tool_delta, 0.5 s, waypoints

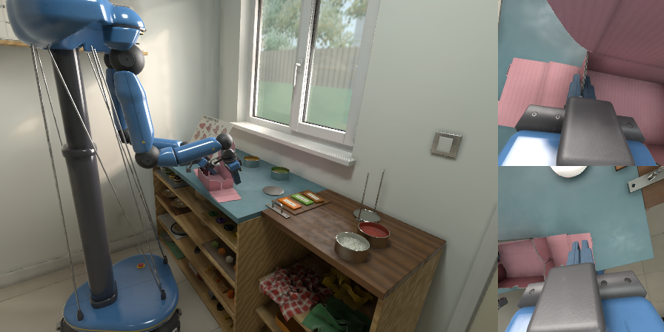R -32 499 1192, 28 93 26, 45 11 -89, 5. L -183 571 1486, 63 71 31, 45 -1 -89, 7. Base. Camera 1416, 2 33 94, 100 -5 0

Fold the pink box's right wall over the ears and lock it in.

R488544549503505501497 L497499504501500500498 B500500500
